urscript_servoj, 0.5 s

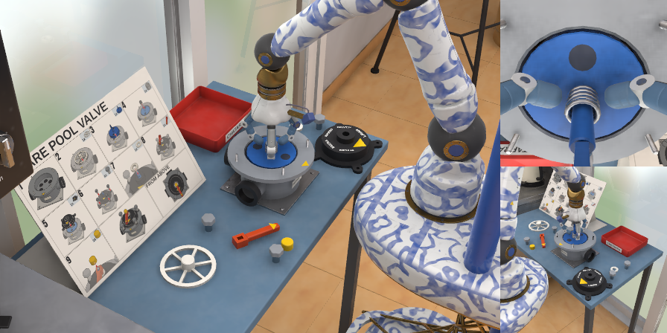R joints -17 18 -11 118 5 44 -55, 445 55 101, 0 0 -100, 52 86 0, 39, tips 0 -28 133, 24 13 132, -24 13 132. Torso joints 489. Base. Camera -188 1262 1195, 38 -66 -64, -87 -49 0
servoj([-0.3033, 0.3161, -0.1860, 2.0582, 0.0841, 0.7762, -0.9616])
rq_move(185)
set_thumb([0.000, -0.028, 0.133])
set_index([0.024, 0.013, 0.132])
set_middle([-0.024, 0.013, 0.132])
set_torso([0.489])
set_base([0.000, 0.000, 0.0000])

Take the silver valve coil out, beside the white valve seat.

servoj([-0.3083, 0.3201, -0.1862, 2.0613, 0.0747, 0.7641, -0.9591])
rq_move(201)
set_thumb([0.000, -0.023, 0.133])
set_index([0.020, 0.011, 0.133])
set_middle([-0.020, 0.011, 0.133])
set_base([0.000, 0.000, 0.0001])
